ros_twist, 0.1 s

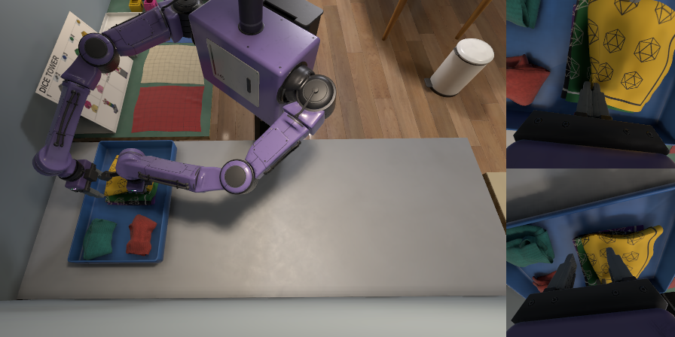R 633 -201 877, -9 10 -99, -75 -66 0, 57. L 540 -109 838, 15 -17 -97, -76 -65 0, 4. Base. Camera 519 434 1757, -30 -29 -91, -67 75 -1

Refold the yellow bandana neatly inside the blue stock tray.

right_twist: {linear: {x: 0.000, y: 0.000, z: 0.000}, angular: {x: 0.00, y: 0.00, z: 0.00}}
right_gripper: {position: 0.057}
left_twist: {linear: {x: -0.012, y: -0.007, z: 0.053}, angular: {x: 0.00, y: 0.00, z: 0.00}}
left_gripper: {position: 0.005}
cmd_vel: {linear: {x: 0.000, y: 0.000}, angular: {z: 0.00}}
